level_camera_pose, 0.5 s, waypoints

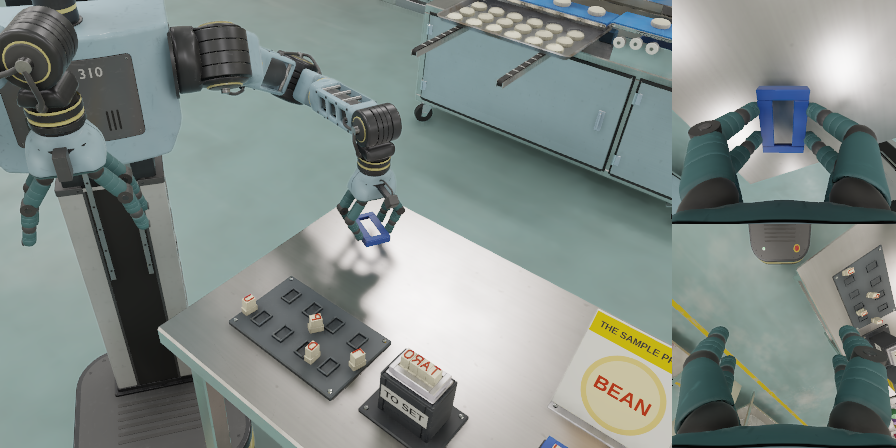R -298 497 616, 0 100 0, 97 0 26, 112, tips 19 -66 131, 19 66 131, -19 66 131, -19 -66 131. L 77 779 956, 0 100 0, -93 0 -37, 44, tips 19 29 130, 19 -31 131, -19 -31 131, -19 29 131. Base. Camera 813, 1 63 78, 100 -2 0
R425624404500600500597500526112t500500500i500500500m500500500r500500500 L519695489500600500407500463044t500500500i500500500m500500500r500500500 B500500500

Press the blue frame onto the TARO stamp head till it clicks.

L524667448499600500415500447029t500468486i500549473m500549473r500453473
